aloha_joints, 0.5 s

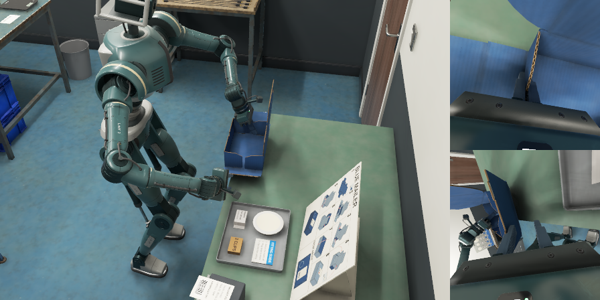R joints 42 69 -68 91 134 -49 -7, 443 -262 865, 19 79 -59, 0 -60 -80, 38. L joints 61 35 -91 105 35 -74 82, 478 118 823, 46 2 -89, 5 -100 0, 3. Torso joints 423. Base. Camera 710 -1486 2080, -17 74 -65, 98 22 -1
[1.061, 0.611, -1.581, 1.841, 0.607, -1.300, 1.430, 0.02, 0.736, 1.197, -1.181, 1.581, 2.337, -0.854, -0.130, 0.34, 0.423, 0.000, 0.000, 0.000]

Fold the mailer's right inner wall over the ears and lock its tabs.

[1.046, 0.614, -1.597, 1.838, 0.574, -1.268, 1.427, 0.00, 0.710, 0.994, -1.110, 1.500, 2.517, -0.810, -0.186, 0.55, 0.422, 0.000, 0.000, 0.000]
